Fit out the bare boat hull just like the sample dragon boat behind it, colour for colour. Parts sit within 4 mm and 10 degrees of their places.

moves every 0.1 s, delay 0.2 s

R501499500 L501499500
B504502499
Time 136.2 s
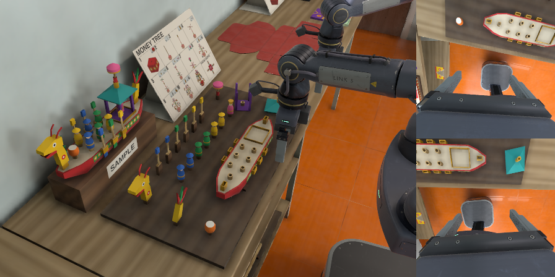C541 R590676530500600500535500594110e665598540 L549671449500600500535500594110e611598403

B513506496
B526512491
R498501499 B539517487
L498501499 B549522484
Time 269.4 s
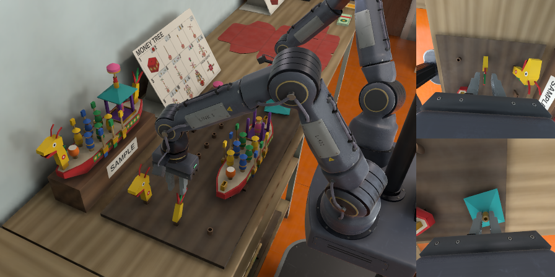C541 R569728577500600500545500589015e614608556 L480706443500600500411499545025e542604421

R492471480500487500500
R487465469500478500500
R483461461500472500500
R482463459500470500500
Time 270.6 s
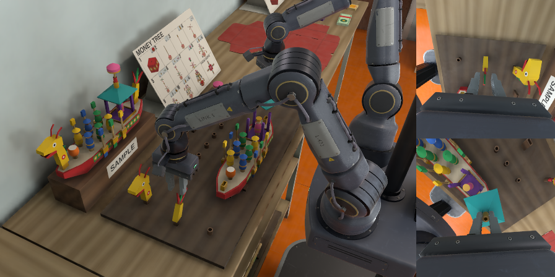C541 R551693539500600500452500588015e621599543 L480706443500600500411499545025e542604421

R489504474500481500500
R495502487499490501500
R499500496499497501500
hold
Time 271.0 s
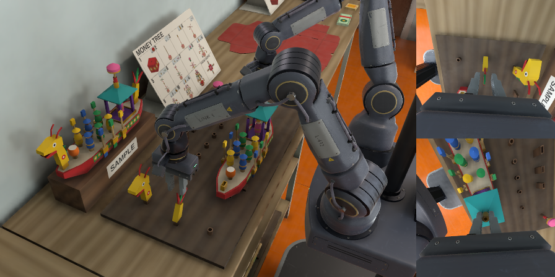C541 R543694525501600501424500565015e612601542 L479706443500600500411499545025e542604421

R501500500500500500500
hold
hold
R501499500
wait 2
R501500500
R501501500
R501503500
R501504500
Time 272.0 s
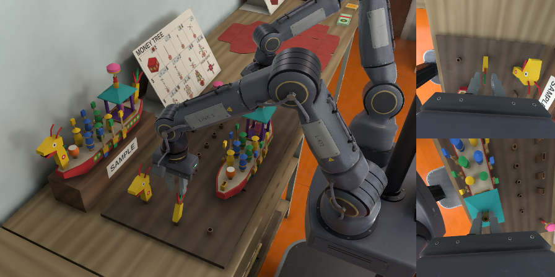C541 R543694524500600500422500563015e611601543 L480706443500600500411499545025e542604421

R501504500
R501504500
R501503500
R502503500
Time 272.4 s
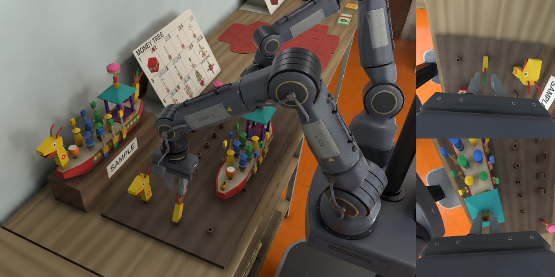C541 R543696524500600500422500563015e611602543 L480706443500600500411499545025e542604421

R501503500
R501501500
hold
hold
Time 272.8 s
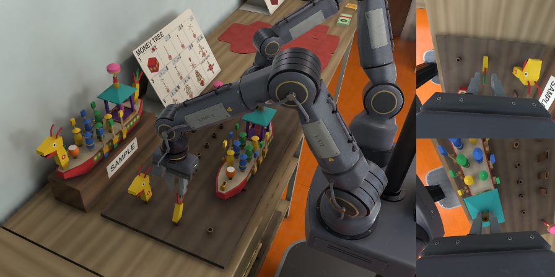C541 R543697524500600500422500563015e610602543 L480706443500600500411499545025e542604421

R501499499500500500510
hold
hold
hold
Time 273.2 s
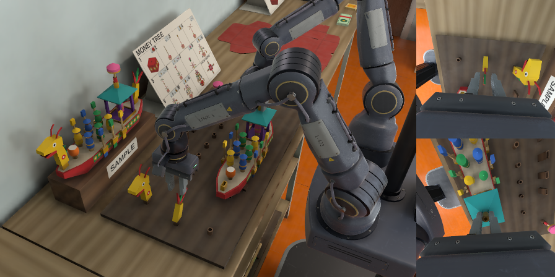C541 R543697524500600500422500563016e610602543 L480706443500600500411499545025e542604421

R501498500
R501489500
R500480501
R497482508500504500500
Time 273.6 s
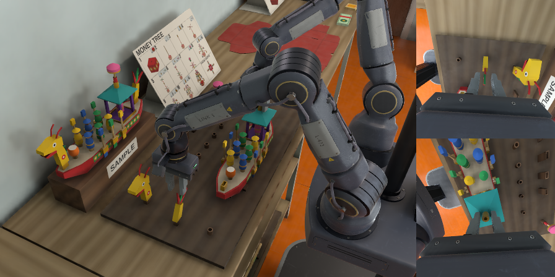C541 R543697524500600500422500563025e610602543 L480706443500600500411499545025e542604421

R492490518500510500508
R486499533500518500500e493507509
R481505544500524500514
R478511549500528500500
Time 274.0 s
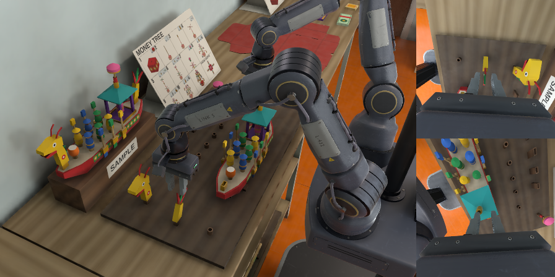C541 R540691529500600500428500570025e612601543 L480706443500600500411499545025e542604421

R478516549500529500515
R478519548500528501500
R478520549501527501500
R478520549501527500500
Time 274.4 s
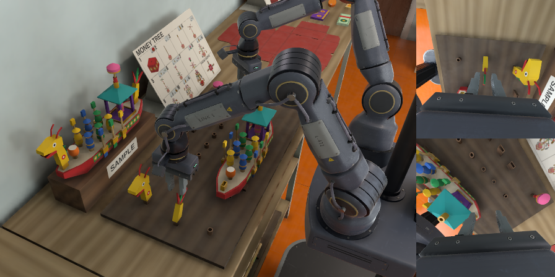C541 R531696550500600499462501592047e605606548 L480706443500600500411499545025e542604421

R478520549500528500500
R478520549500528501500
R478520549501528501500
R477519549501527500500
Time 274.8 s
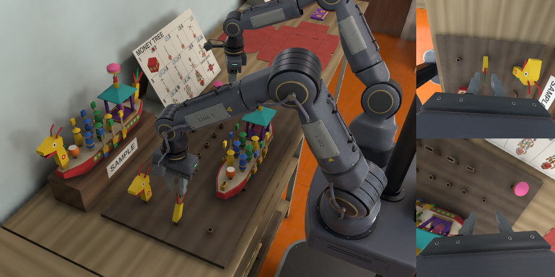C541 R522705571500600499501501600047e594615553 L480706443500600500411499545025e542604421

R478518546501526500500
R485513533500519501500
R491508520500512501500
R496502508
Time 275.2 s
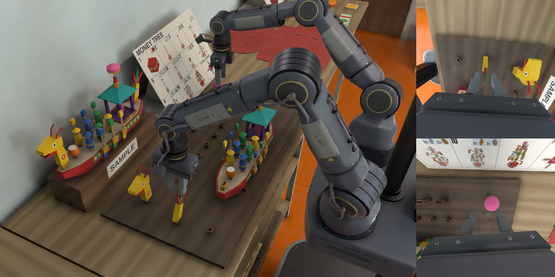C541 R513713591501600500539500592047e582630558 L480706443500600500411499545025e542604421

hold
R501499499501500500500
hold
hold
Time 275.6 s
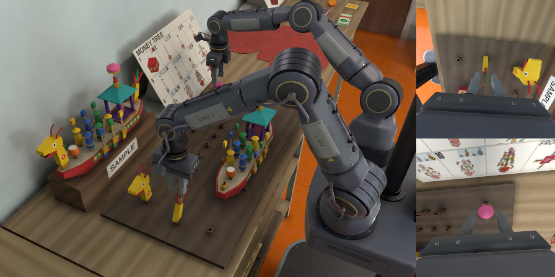C541 R511714594500600500545500589047e579635560 L480706443500600500411499545025e542604421

R501505500
R502511500
R502517500
R501516500
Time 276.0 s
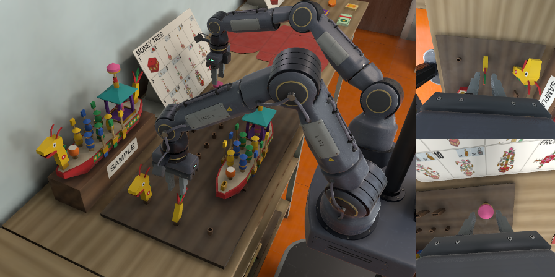C541 R511716594500600500545500589047e579635560 L480706443500600500411499545025e542604421

R501512499
R501508499
hold
hold
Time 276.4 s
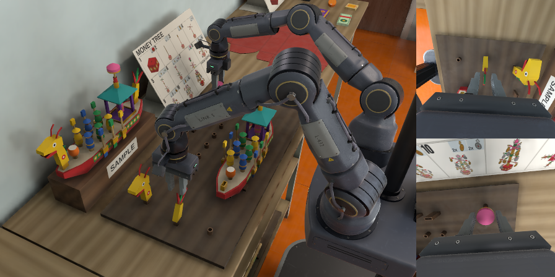C541 R511722594500600500545500589047e578637561 L480706443500600500411499545025e542604421

hold
R501499499500500501490
hold
hold
hold
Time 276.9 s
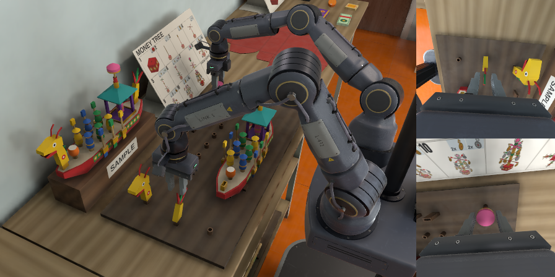C541 R511723594500600500545500589047e578638561 L480706443500600500411499545025e542604421

hold
hold
R500497500
R500494500
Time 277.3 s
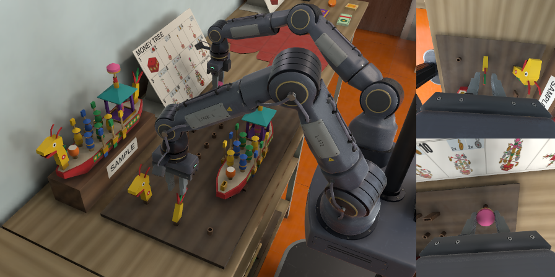C541 R511723594499600500545500589039e578638561 L480706443500600500411499545025e542604421

R501488499
R501481499
R504477493
R509475483
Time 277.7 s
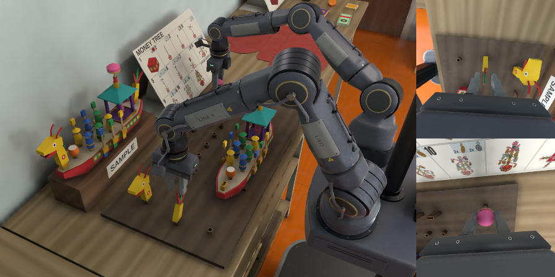C541 R511719594499600500545500589039e578637560 L480706443500600500411499545025e542604421

R514474472
R518474463
R521474458
R521475457
